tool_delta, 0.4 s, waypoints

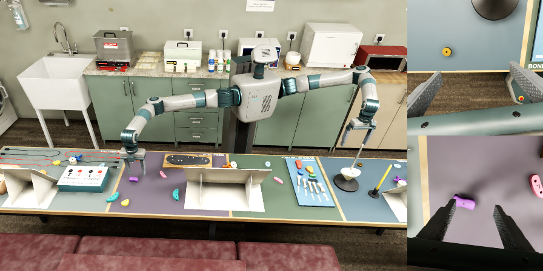R -361 1114 1093, 2 100 0, 100 -2 -8, 72. L 907 1011 1254, 0 100 0, -99 0 -10, 128. Base. Camera 1178, 1 61 79, 100 -2 0

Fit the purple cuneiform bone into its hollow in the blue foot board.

R494474504501499500500 L500500500500500500500 B500500500
